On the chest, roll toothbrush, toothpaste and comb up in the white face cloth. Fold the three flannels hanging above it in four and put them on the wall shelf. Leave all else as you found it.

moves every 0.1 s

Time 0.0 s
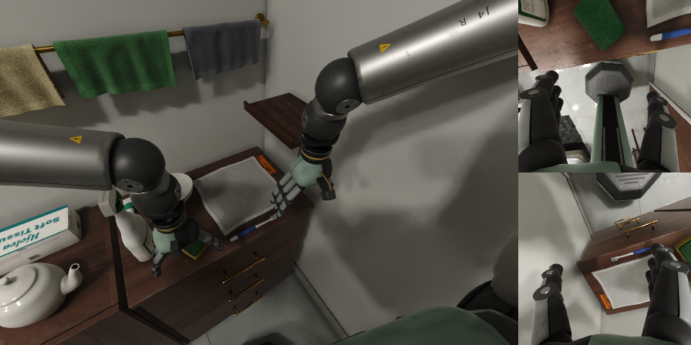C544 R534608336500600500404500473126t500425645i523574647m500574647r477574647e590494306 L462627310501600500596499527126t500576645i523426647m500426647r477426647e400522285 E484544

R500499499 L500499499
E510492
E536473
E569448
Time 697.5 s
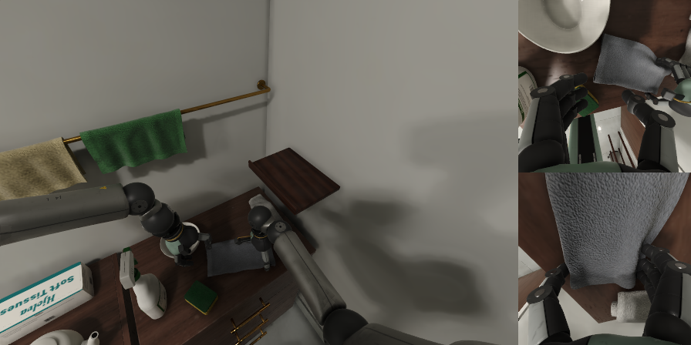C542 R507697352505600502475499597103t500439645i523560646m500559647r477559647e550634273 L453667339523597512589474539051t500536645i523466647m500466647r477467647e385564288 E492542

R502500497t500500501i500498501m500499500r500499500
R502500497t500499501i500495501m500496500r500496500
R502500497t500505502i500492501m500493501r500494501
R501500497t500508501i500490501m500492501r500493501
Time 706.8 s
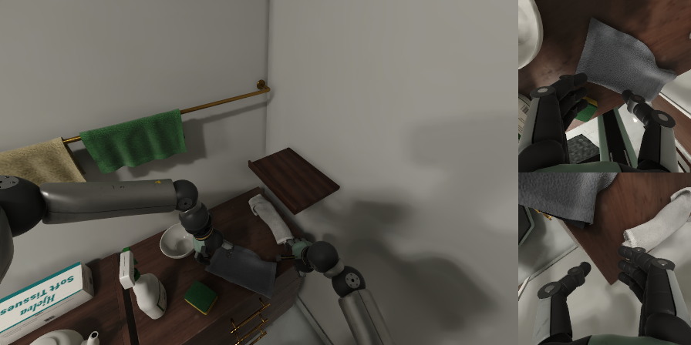C542 R535682341485589544488455588040t500470645i523528646m500528647r477528646e572640231 L470673339513599502599487498051t500536645i523466647m500466647r477467647e406565303 E492542

L517508499500510503500
L518508499500510504500
L518507499500510504500
L517507499500509504500
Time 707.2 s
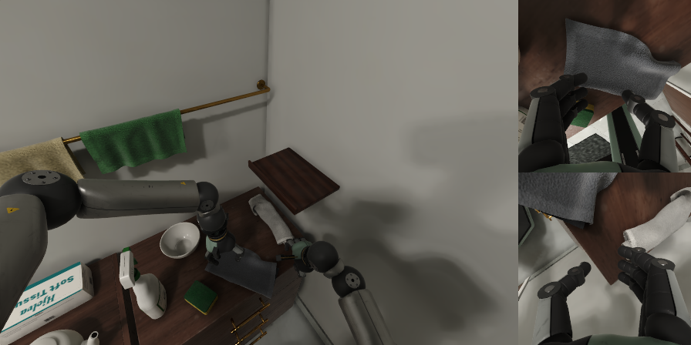C542 R535682341485589544488455588040t500470645i523528646m500528647r477528646e572640231 L478677339508600500598492483051t500536645i523466647m500466647r477467647e417566308 E492542

L518508500500509504500
L517509500501509503500
L516510499501509503500
L514512499500507503500
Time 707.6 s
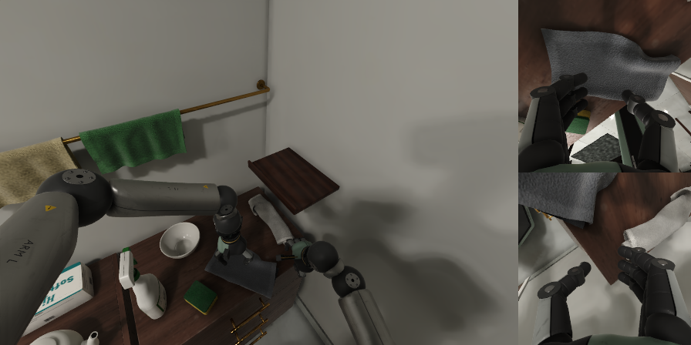C542 R535682341485589544488455588040t500470645i523528646m500528647r477528646e571640231 L484681339504600500596496471051t500536645i523466647m500466647r477467647e428568310 E492542

L512514499500506503500
L508516500501504502500
L503517500501502500500
L501518499
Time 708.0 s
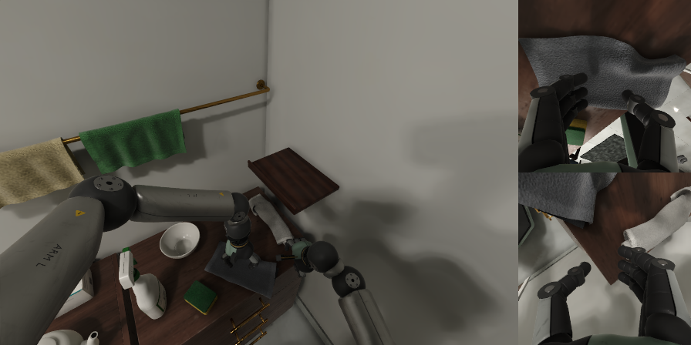C542 R535682341485589544488455588040t500470645i523528646m500528647r477528646e571640231 L489689339500600500593500463051t500536645i523466647m500466647r477467647e435573311 E492542

L499517499500500500500
L499514498
L500510499
hold
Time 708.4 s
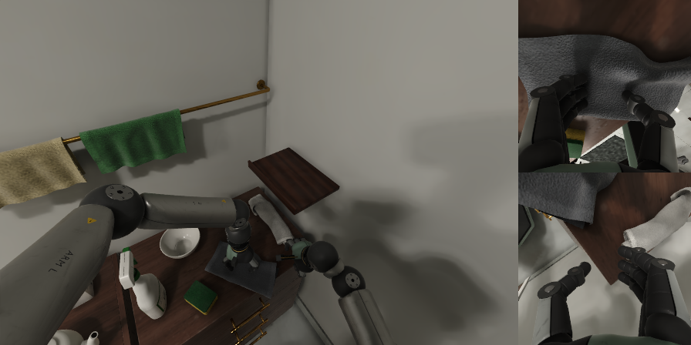C542 R535682341485589544488455588040t500470645i523528646m500528647r477528646e571640231 L489696339500600499593500463051t500536645i523466647m500466647r477467647e438577310 E492542

hold
hold
hold
L499501499
hold
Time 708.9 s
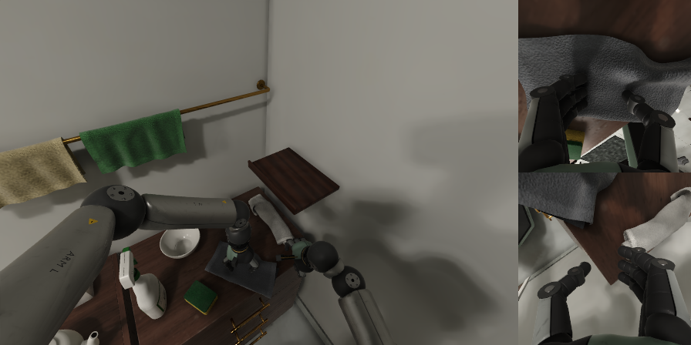C542 R535682341485589544488455588040t500470645i523528646m500528647r477528646e571640231 L489696339500600500593500463051t500536645i523466647m500466647r477466647e438577310 E492542

L500501499r500499499
L500502499
Li500499499
hold
Lm500499500
hold
Lt500499500i500501501m500502500r500501501
Lt500495500i500504501m500505500r500504501
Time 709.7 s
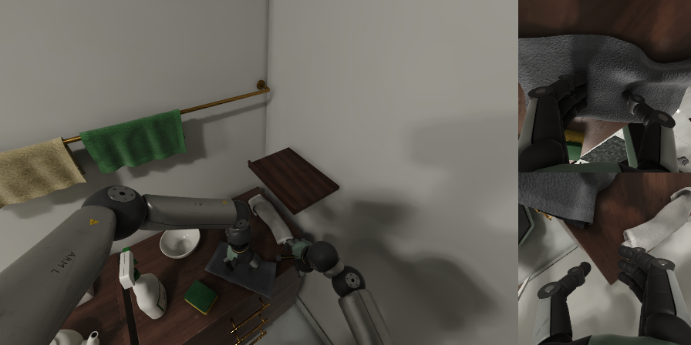C542 R535682341485589544488455588040t500470645i523528646m500528647r477528646e571640231 L489696339500600500593500463051t500535645i523466646m500466647r477466646e438578310 E492542

Lt500492500i500508501m500509500r500508501
Lt500490500i500511500m500510500r500511500
Lt500496500i500502500m500502500r500502500
Lt500492498i500504499m500504499r500504499
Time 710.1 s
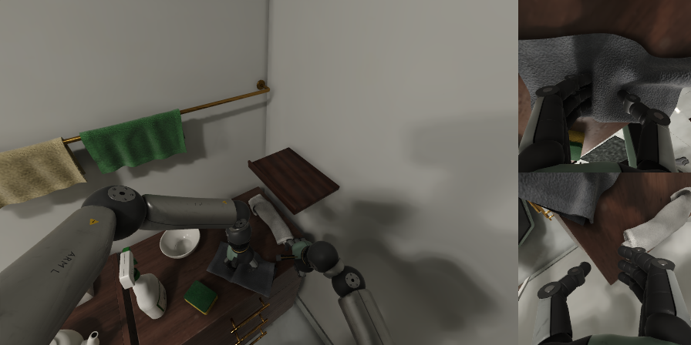C542 R535682341485589544488455588040t500470645i523528646m500528647r477528646e571640231 L489696339500600500593500463037t500528645i523473647m500473646r477473647e438578310 E492542

Lt500488497i500506499m500506499r500506499
L499501499r500506499
Li500505499m500505499r500505499
Lt500494498i500505499m500505499r500505499
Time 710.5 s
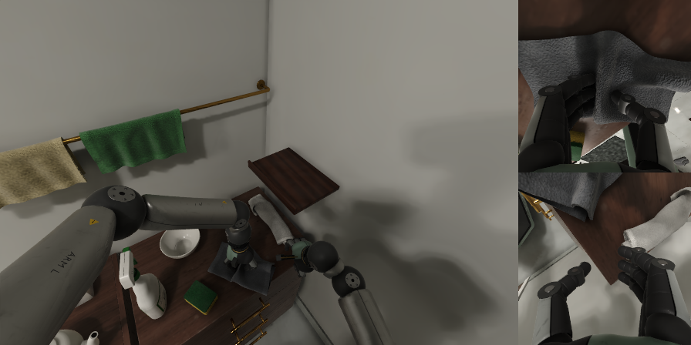C542 R535682341485589544488455588040t500470645i523528646m500528647r477528646e571640231 L489696339500600500593500463023t500519643i523478646m500478646r477478646e438578310 E492542

Lt500497500m500504500
Lt500500501i500502501m500502501r500502501
Lt500502502i500500501r500500501
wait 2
Li500501500m500501500r500501500
Lt500497500i500503500m500503500r500503500
Lt500493498i500505499m500505499r500505499
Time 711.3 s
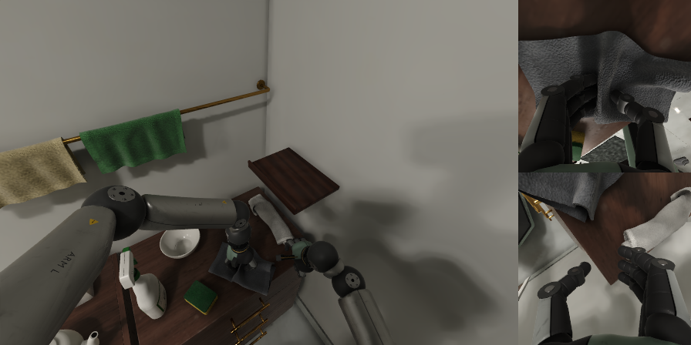C542 R535682341485589544488455588040t500470645i523528646m500528647r477528646e571640231 L489696339500600500593500463020t500518644i523480646m500480646r477480646e438578310 E492542

Lt500492498m500505499
Li500505499m500505499r500504499
Lt500495498m500505499r500504499
Lt500496499i500504500
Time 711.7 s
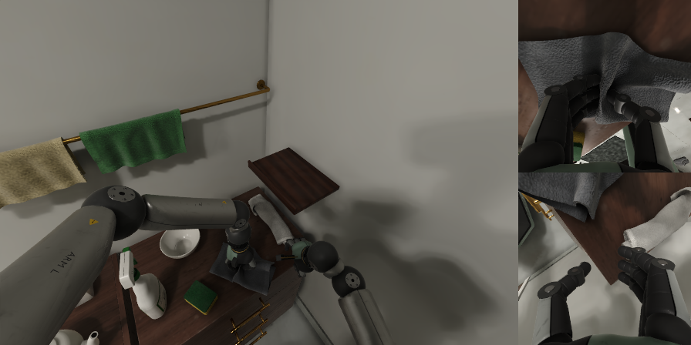C542 R535682341485589544488455588040t500470645i523528646m500528647r477528646e571640231 L489696339500600500593500463009t500512642i523485645m500485645r477485645e438578310 E492542

Lt500496499r500503500
Lm500504500r500503500
Lt500496499i500503499
Lt500496499m500505499r500503500
Lt500495499
Li500503500r500503500
Lt500495498m500505499r500503499
Lt500495498m500506499r500504499
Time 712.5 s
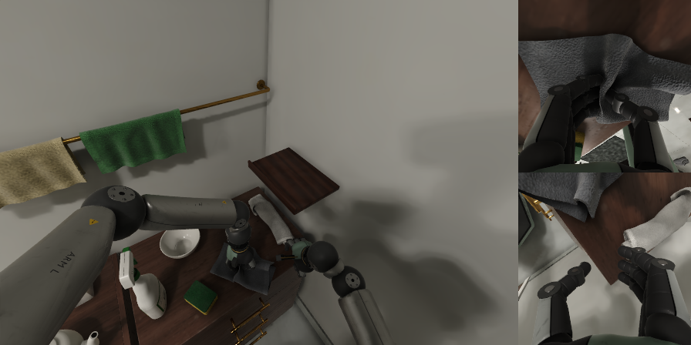C542 R535682341485589544488455588040t500470645i523528646m500528647r477528646e571640231 L489696339500600500593500463006t500510643i523489646m500486646r477489645e438578310 E492542

Li500503499
Lt500494498
Lm500506498
hold
L500498498i500503499r500503499
L500496498
L500494499
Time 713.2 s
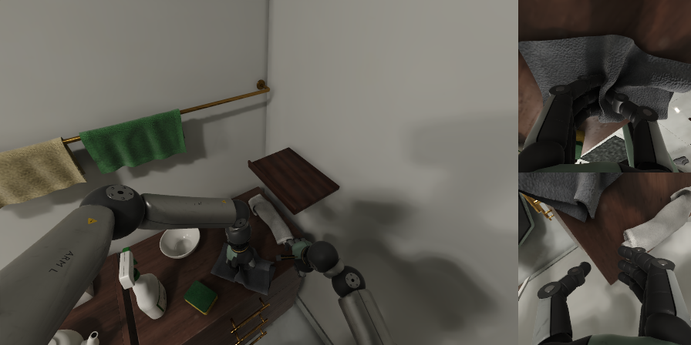C542 R535682341485589544488455588040t500470645i523528646m500528647r477528646e571640231 L489695339500600500593500463005t500510643i523490645m500486646r477490645e438577310 E492542

L500491499m500507498
L499489499
L499488499
L500489499
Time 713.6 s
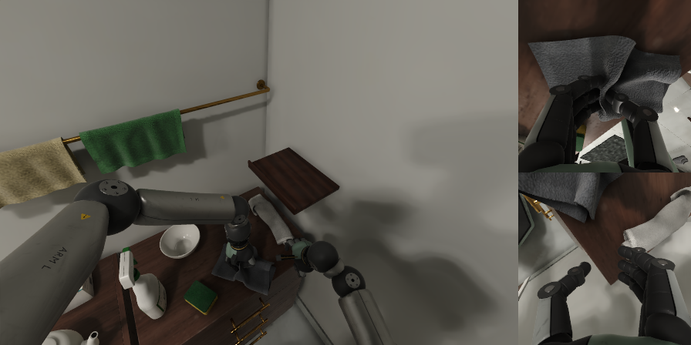C542 R535682341485589544488455588040t500470645i523528646m500528647r477528646e571640231 L489691339500600500593500463005t500510643i523491645m500487647r477491645e436574310 E492542

L500491499
L499492499
L499494499
L499496499
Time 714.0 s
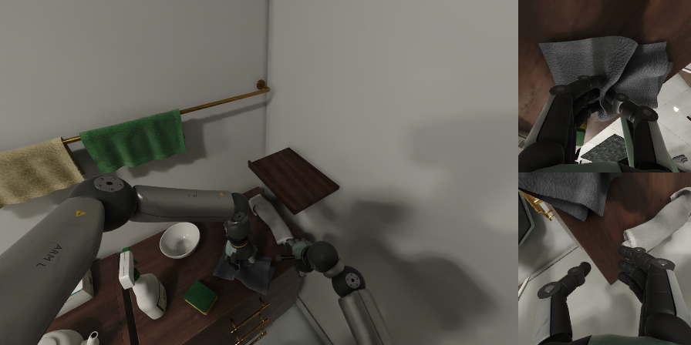C542 R535682341485589544488455588040t500470645i523528646m500528647r477528646e571640231 L489688339500600500593500463005t500510643i523491645m500487647r477491645e435572311 E492542

hold
L500499499r500502500
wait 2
Lt500493497i500502500
L498499499
hold
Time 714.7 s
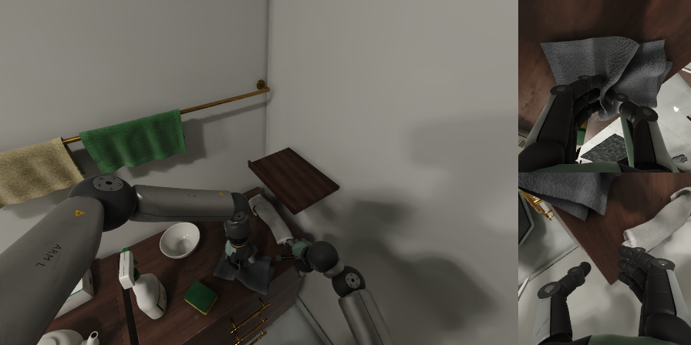C542 R535682341485589544488455588040t500470645i523528646m500528647r477528646e571640231 L489688339500600500593500463005t500510643i523491645m500487647r477491645e435572311 E492542

hold
Li500502499
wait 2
L499497499
L499494499
L499492499
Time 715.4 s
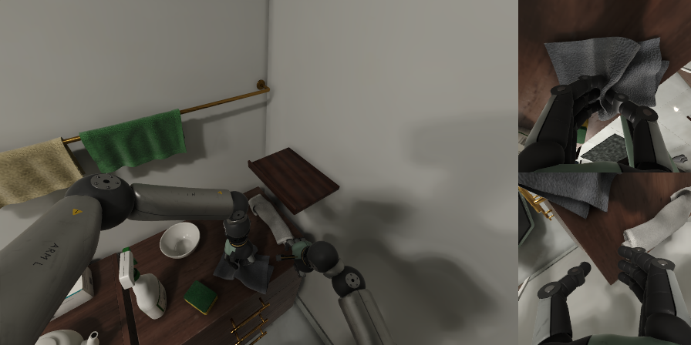C542 R535682341485589544488455588040t500470645i523528646m500528647r477528646e571640231 L488686339500600500593500463005t500510643i523492645m500487647r477491645e435571311 E492542

L500490498
L500489498
L500490499
L500491499
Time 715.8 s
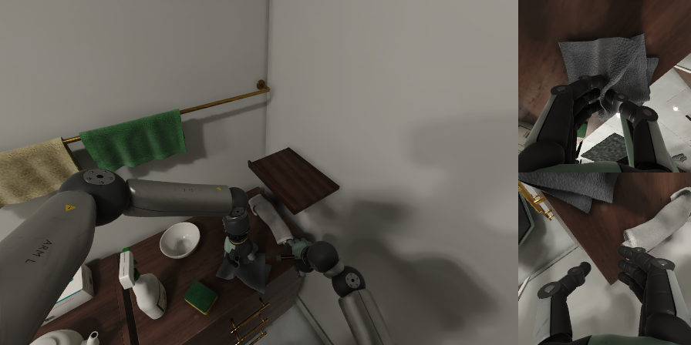C542 R535682341485589544488455588040t500470645i523528646m500528647r477528646e571640231 L489682339500600500593500463005t500510643i523492645m500487647r477492645e433569311 E492542

L499493499
L499496499
hold
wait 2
L499497499
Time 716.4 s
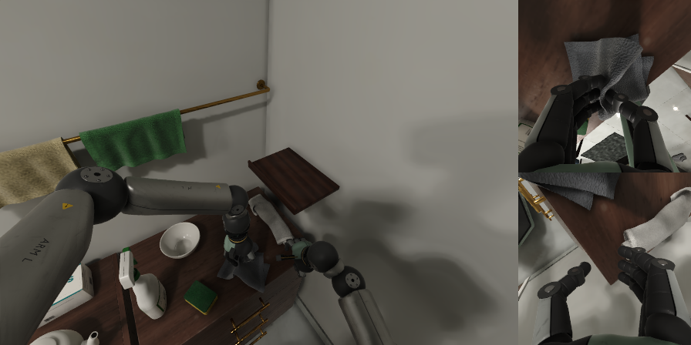C542 R535682341485589544488455588040t500470645i523528646m500528647r477528646e571640231 L488681339500600500593500463005t500510643i523492645m500487647r477492645e433568311 E492542

L497494500
L496491501
L495489501
L495487501
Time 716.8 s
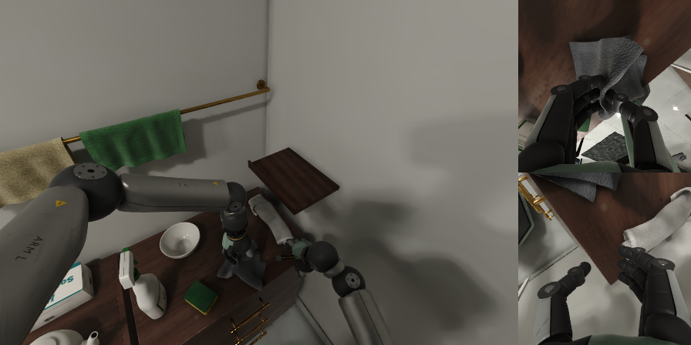C542 R535682341485589544488455588040t500470645i523528646m500528647r477528646e571640231 L487678339500600500593500463005t500510643i523492645m500487647r477492645e431565311 E492542

L495487500
L495487500
L495487501
L495487502500499500500
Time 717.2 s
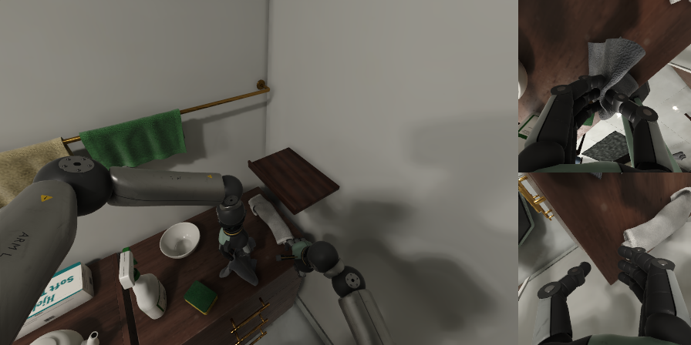C542 R535682341485589544488455588040t500470645i523528646m500528647r477528646e571640231 L485672340500600500593500463005t500510643i523492645m500487647r477492645e428562311 E492542

L496487501500498499500
L496486501500497499500
L496487501500496499500
L496487501499495499500
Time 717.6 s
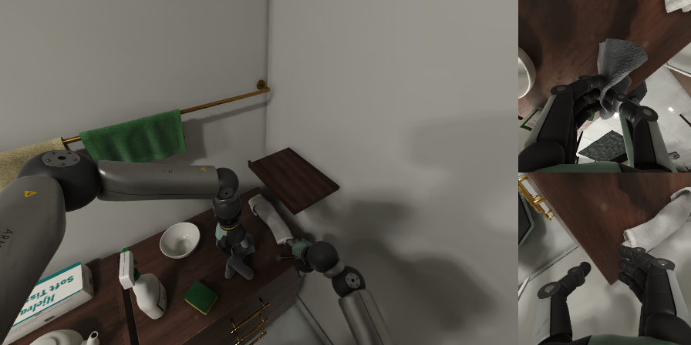C542 R535682341485589544488455588040t500470645i523528646m500528647r477528646e571640231 L483667341502600500595498468005t500510643i523492645m500487647r477492645e425558311 E492542

L496486501499494498500
L497486501500494498500
L497488500500494498500
L497490500499494499500
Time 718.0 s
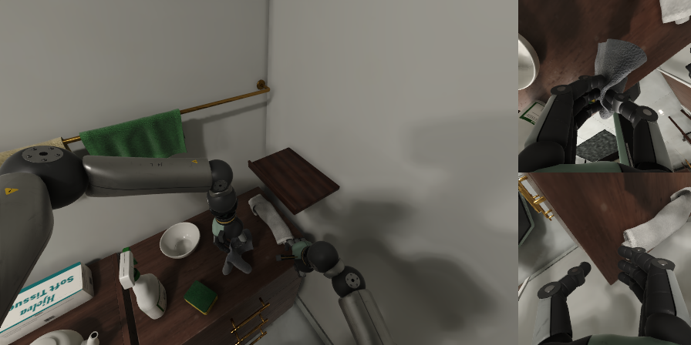C542 R535682341485589544488455588040t500470645i523528646m500528647r477528646e571640231 L482661342505600499597495476005t500510643i523492645m500487647r477492645e421556310 E492542

L498492500499496499500
hold
hold
L500499499
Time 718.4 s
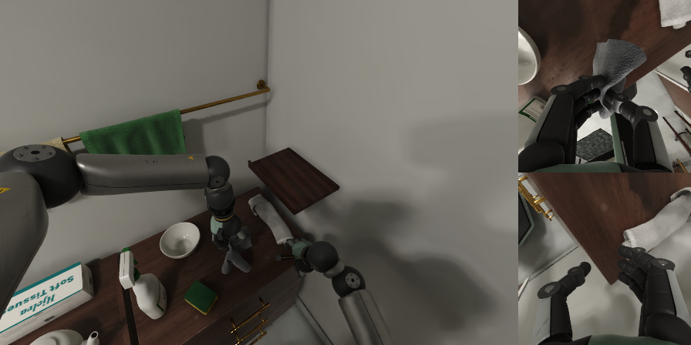C542 R535682341485589544488455588040t500470645i523528646m500528647r477528646e571640231 L482659342505600498598494480005t500510643i523492645m500487647r477492645e420555310 E492542

hold
hold
hold
hold
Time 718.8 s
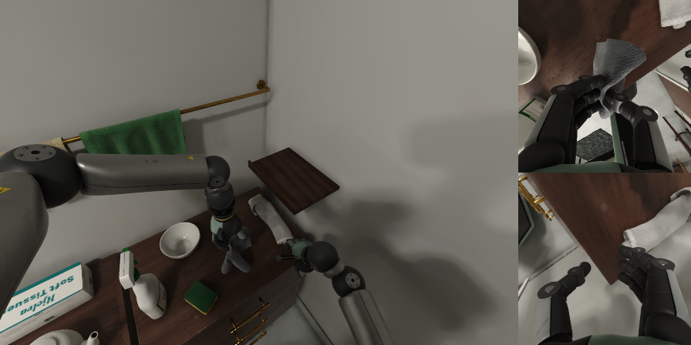C542 R535682341485589544488455588040t500470645i523528646m500528647r477528646e571640231 L482659342505600498598494480005t500510643i523492645m500487647r477492645e420555310 E492542

hold
hold
hold
hold
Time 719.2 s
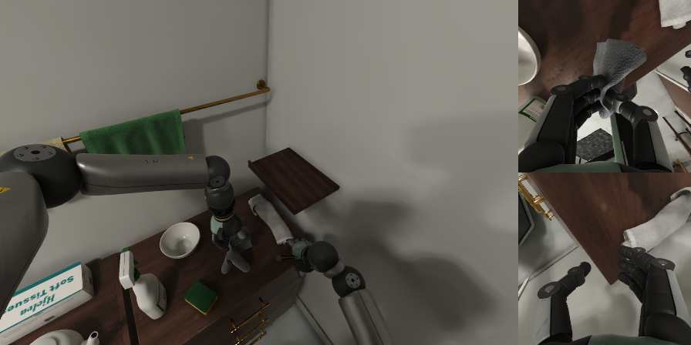C542 R535682341485589544488455588040t500470645i523528646m500528647r477528646e571640231 L482659342505600498598494480005t500510643i523492645m500487647r477492645e420555310 E492542

hold
hold
hold
hold
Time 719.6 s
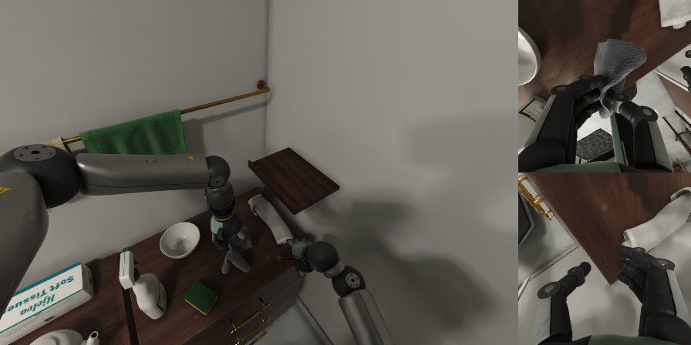C542 R535682341485589544488455588040t500470645i523528646m500528647r477528646e571640231 L482659342505600498598494480005t500510643i523492645m500487647r477492645e420555310 E492542

hold
L499496500500498499500
L499492501500496497500
L498488502500495496500
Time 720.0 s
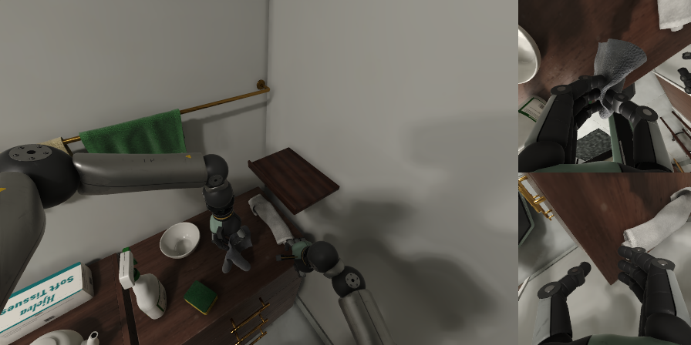C542 R535682341485589544488455588040t500470645i523528646m500528647r477528646e571640231 L482658343507600499598493482005t500509643i523492645m500487647r477492645e419555309 E492542

L498485503499495495500
L498483503499494494500
L498482503499493494500
L498481503500493494500
